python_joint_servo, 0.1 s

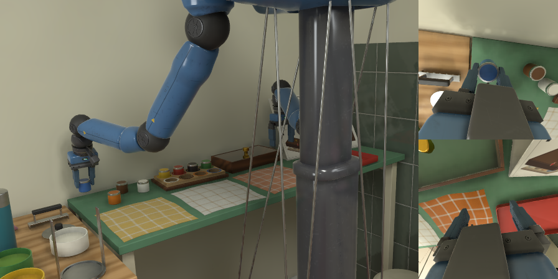R joints 23 14 102 0 -115 -23, 472 -383 110, 1 0 -100, 0 -100 0, 94. L joints 23 30 69 6 -85 -25, 628 423 74, 26 -1 -96, -4 -100 0, 43. Torso joints 770. Base. Camera -848 817 537, 82 -52 -22, -54 -84 -6
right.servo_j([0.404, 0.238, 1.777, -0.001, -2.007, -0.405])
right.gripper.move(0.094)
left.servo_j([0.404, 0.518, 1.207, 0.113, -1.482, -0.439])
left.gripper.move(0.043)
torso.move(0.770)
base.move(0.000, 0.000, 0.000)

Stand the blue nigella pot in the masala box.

right.servo_j([0.406, 0.239, 1.775, -0.001, -2.006, -0.405])
left.servo_j([0.361, 0.485, 1.331, 0.102, -1.572, -0.388])
left.gripper.move(0.038)
